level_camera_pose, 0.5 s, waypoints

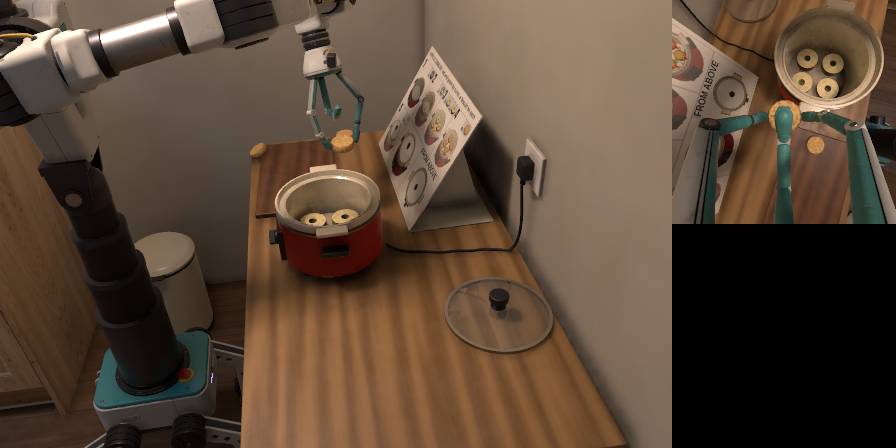R -45 624 1183, 16 92 -36, -97 22 13, 62, tips 0 -33 201, 29 19 201, 38 -22 122. Camera 807, -5 58 81, 100 9 0
R489656546516592464403522513062t500500500i500500500m500500500

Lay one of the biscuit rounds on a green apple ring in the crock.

R484657521488593464428517568047t500505499i495494499m500501500
